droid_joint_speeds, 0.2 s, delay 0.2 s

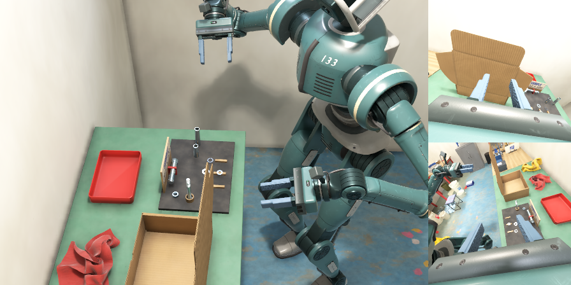R joints 14 54 22 138 -74 86 -4, 334 -204 356, 36 75 -55, 86 -49 -11, 71. L joints -21 58 28 135 -107 36 -3, 446 288 317, 85 -47 -23, -49 -87 0, 44. Torso joints 431. Base. Camera 919 1006 1413, -29 -62 -73, -89 45 -2

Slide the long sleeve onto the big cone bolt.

[0.23, 0.19, -0.94, -0.10, -0.68, -0.04, 0.23, 0.66, -0.13, -0.39, -0.21, -0.37, 0.80, -0.10, -1.40, 0.66, 0.000, 0.000, 0.000, 0.00]
